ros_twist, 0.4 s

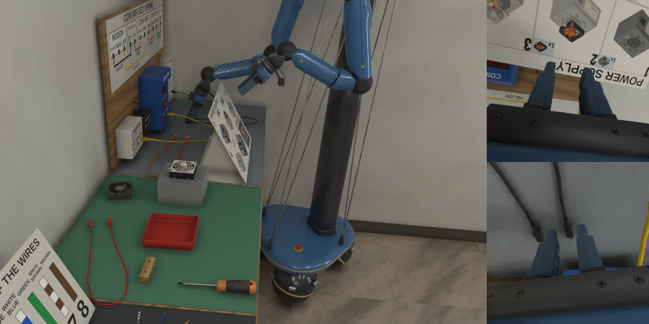R 536 -284 38, 35 -6 -94, 19 98 0, 26. L 426 121 298, 68 -18 -71, 26 96 0, 34. Base. Camera 955 1628 805, -31 -83 -46, -95 31 6

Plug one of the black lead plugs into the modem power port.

right_twist: {linear: {x: 0.014, y: 0.000, z: -0.053}, angular: {x: 0.00, y: 0.00, z: -0.02}}
right_gripper: {position: 0.026}
left_twist: {linear: {x: 0.000, y: 0.000, z: 0.000}, angular: {x: 0.00, y: 0.00, z: 0.00}}
left_gripper: {position: 0.034}
cmd_vel: {linear: {x: 0.000, y: 0.000}, angular: {z: 0.000}}
